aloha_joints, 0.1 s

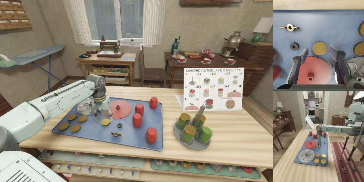R joints -78 105 92 101 -105 -85 -16, 675 229 55, 0 -1 -100, 10 100 -1, 63. Torso joints 612. Base. Camera 244 7 559, 82 6 -57, 7 -100 0
[-1.369, 1.831, 1.606, 1.769, -1.828, -1.488, -0.286, 0.52, 0.612, 0.000, 0.000, 0.000]

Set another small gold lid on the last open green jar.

[-1.374, 1.827, 1.608, 1.771, -1.818, -1.485, -0.281, 0.52, 0.612, 0.000, 0.000, 0.000]
